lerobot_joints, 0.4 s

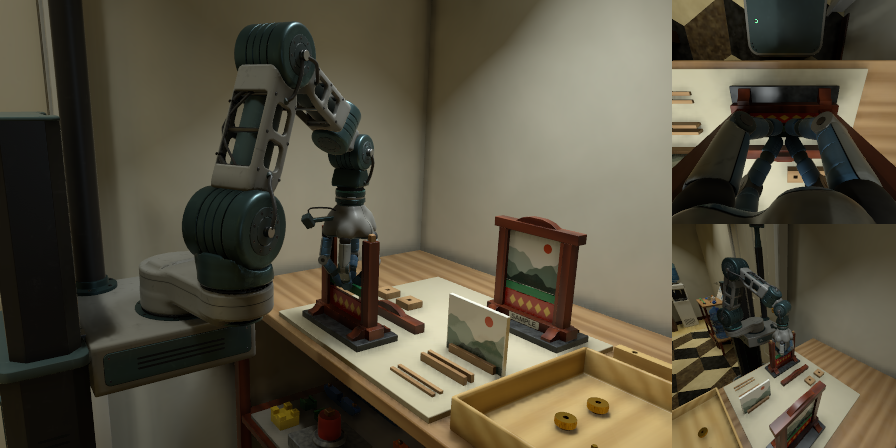R joints 79 -105 15 116 0 49 -18, 399 -8 117, 0 0 -100, 71 71 0, 12, tips 0 -16 156, 15 0 156, 0 15 156, -15 0 156. Torso joints 586. Camera -208 -904 482, 53 82 -22, 84 -54 1
{"j1.pos": 78.5, "j2.pos": -105.3, "j3.pos": 15.4, "j4.pos": 115.9, "j5.pos": 0.0, "j6.pos": 48.8, "j7.pos": -18.1, "grip.pos": 7, "thumb_x.pos": 0.0, "thumb_y.pos": -15.6, "thumb_z.pos": 155.8, "index_x.pos": 15.2, "index_y.pos": 0.0, "index_z.pos": 156.3, "middle_x.pos": 0.0, "middle_y.pos": 15.3, "middle_z.pos": 156.3, "ring_x.pos": -15.2, "ring_y.pos": 0.0, "ring_z.pos": 155.9, "t1.pos": 585.8}

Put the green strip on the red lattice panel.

{"j1.pos": 78.4, "j2.pos": -105.2, "j3.pos": 16.7, "j4.pos": 116.7, "j5.pos": 0.0, "j6.pos": 46.5, "j7.pos": -18.1, "grip.pos": 0, "thumb_x.pos": 0.0, "thumb_y.pos": -11.6, "thumb_z.pos": 154.8, "index_x.pos": 7.1, "index_y.pos": 0.0, "index_z.pos": 152.2, "middle_x.pos": 1.0, "middle_y.pos": 7.2, "middle_z.pos": 152.2, "ring_x.pos": -8.2, "ring_y.pos": 0.0, "ring_z.pos": 152.8, "t1.pos": 585.7}
